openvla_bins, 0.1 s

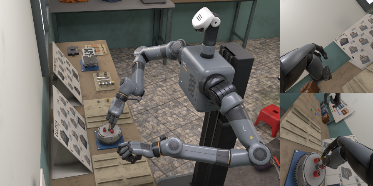R -144 164 1619, -37 82 44, -23 38 -90, 0, tips 16 34 123, 24 56 124, 6 45 64, -14 43 56. L -71 276 1308, -68 63 37, 73 54 42, 13, tips 17 -26 108, 26 -67 110, 6 -44 75, -13 -40 67. Base. Camera 1154, 4 -83 -55

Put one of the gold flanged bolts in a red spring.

128 129 128 128 128 128 0 128 128 128 128 128 128 128 128 128 128 128 128 128 128 128 128 128 128 35 128 128 128 128 128 128 128 128 128 128 128 128 128 128 128
